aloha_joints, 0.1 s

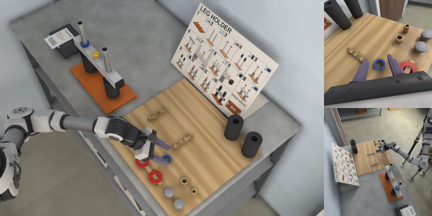R joints -64 60 95 123 126 56 -11, 732 -148 836, 49 -56 -67, -75 -66 0, 51. Torso joints 627. Camera 324 -583 2039, 37 41 -83, 74 -67 0
[-1.109, 1.043, 1.653, 2.154, 2.202, 0.970, -0.191, 0.46, 0.627]

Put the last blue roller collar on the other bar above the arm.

[-1.120, 1.021, 1.686, 2.129, 2.218, 0.934, -0.159, 0.47, 0.627]
